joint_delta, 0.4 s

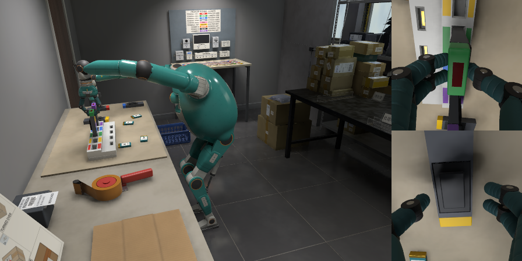R joints 113 42 -74 55 -88 92 -47, 654 -142 68, 2 0 -100, -8 -100 0, 65, tips 0 -42 145, 12 41 147, -12 41 147. L joints 135 51 -106 54 -59 91 27, 642 210 180, 0 0 -100, 100 0 0, 15, tips 0 17 144, 12 -15 146, -12 -15 146. Torso joints 399. Base. Camera 489 1697 637, -24 -89 -38, -96 28 -3

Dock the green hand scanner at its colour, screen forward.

R500500500500500500500501t500499500i500500500m500500500 L492504500514497486506485t500472485i500523489m500522490 B500500500
